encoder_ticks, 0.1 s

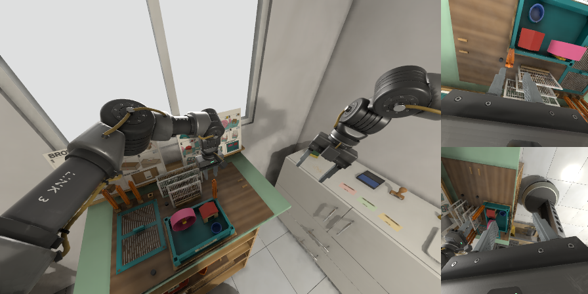R joints 123 57 -113 115 -71 28 16, 460 -325 1247, 0 31 -95, -70 -68 -22, 70. L joints 99 -7 -118 62 -68 20 5, 595 14 1091, 1 1 -100, -41 91 0, 35. Torso joints 917. Base. Camera 135 -6 1624, 78 -4 -63, -6 -100 0
3448,2698,760,3355,1238,2363,2226,70,3169,1970,705,2753,1276,2280,2105,35,917,0,0,2048

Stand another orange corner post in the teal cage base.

3448,2696,761,3356,1238,2362,2230,70,3183,2067,717,2863,1282,2225,2109,35,917,0,0,2048
